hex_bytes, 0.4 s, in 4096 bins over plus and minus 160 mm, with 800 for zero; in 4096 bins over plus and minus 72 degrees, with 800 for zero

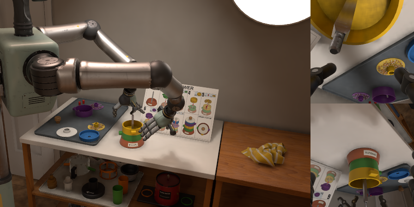R 48 769 1460, -32 84 44, -81 0 -59, 126, tips 0 -75 145, 23 74 147, 0 74 147, -23 74 147. L -122 791 1684, -16 93 33, -89 1 -46, 79, tips 0 54 145, 23 -103 129, 0 -43 146, -23 -103 129. Base. Camera 937, 2 39 92, 100 -6 0

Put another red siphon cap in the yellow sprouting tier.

8058037FB80080080000080080080080080080080080080080080080042090EA1783E8498B39A980078A8028008008008008B1801800800800800800800
